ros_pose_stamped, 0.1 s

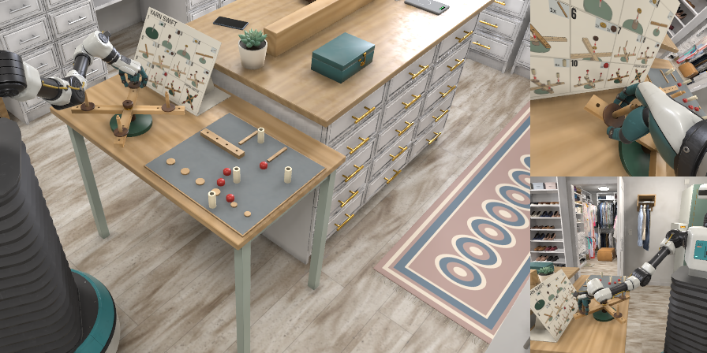R 509 -538 887, 5 -2 -100, -25 -97 1, 44, tips 15 15 124, 25 75 125, 6 74 126, -10 43 56, -22 42 51. Base. Camera -1351 -440 2088, 69 -24 -69, -31 -95 2
pose: {position: {x: 0.5088, y: -0.5379, z: 0.8869}, orientation: {x: 0.991, y: -0.127, z: 0.027, w: 0.006}}
gripper: {position: 0.0443}
thumb: {thumb_x: 0.0145, thumb_y: 0.0153, thumb_z: 0.1244}
index: {index_x: 0.0245, index_y: 0.0753, index_z: 0.1252}
middle: {middle_x: 0.0058, middle_y: 0.0738, middle_z: 0.1255}
ring: {ring_x: -0.0101, ring_y: 0.0429, ring_z: 0.0557}
little: {little_x: -0.0217, little_y: 0.0420, little_z: 0.0511}
base: {forward: 0.0000, left: 0.0000, turn_left: 0.000}

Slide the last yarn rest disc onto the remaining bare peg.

pose: {position: {x: 0.5091, y: -0.5376, z: 0.8868}, orientation: {x: 0.991, y: -0.127, z: 0.028, w: 0.006}}
gripper: {position: 0.0293}
thumb: {thumb_x: 0.0155, thumb_y: 0.0243, thumb_z: 0.1234}
index: {index_x: 0.0236, index_y: 0.0713, index_z: 0.1252}
middle: {middle_x: 0.0058, middle_y: 0.0688, middle_z: 0.1245}
ring: {ring_x: -0.0105, ring_y: 0.0424, ring_z: 0.0561}
little: {little_x: -0.0211, little_y: 0.0411, little_z: 0.0519}
